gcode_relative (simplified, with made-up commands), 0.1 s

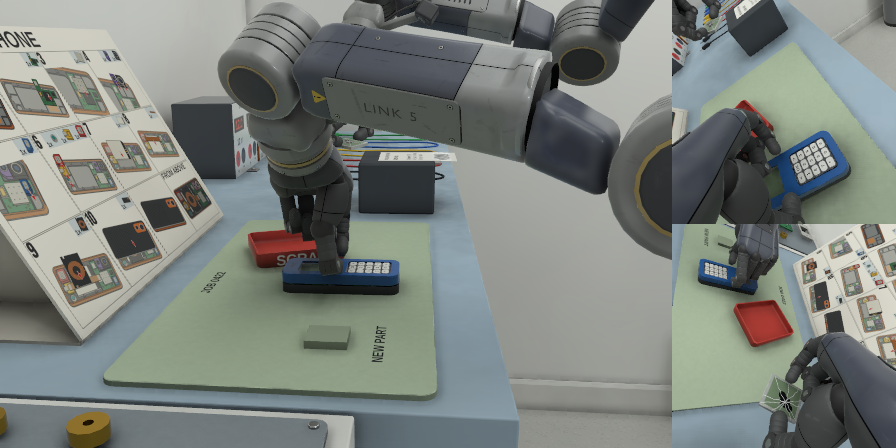R 499 -301 104, -8 4 -100, 46 89 0, 19, tips 16 23 107, 17 69 108, 6 45 63, -10 43 56, -22 42 51. L 460 -36 26, -10 -1 -100, -9 100 0, 27, tips 16 -18 108, 16 -76 109, 6 -44 74, -10 -41 66, -21 -39 59. Base. Camera 334 584 243, 20 -94 -26, -98 -20 -2

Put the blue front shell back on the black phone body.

T1 G91 G1 X0.0 Y0.0 Z0.0 A0.0 B0.0 C0.0 S3.4
T2 G91 G1 X0.0 Y0.0 Z-0.6 A0.0 B0.0 C0.0 S22.0
T2 M100 (thumb) 0.5 -5.1 -0.5
T2 M100 (index) 0.5 4.3 -0.3
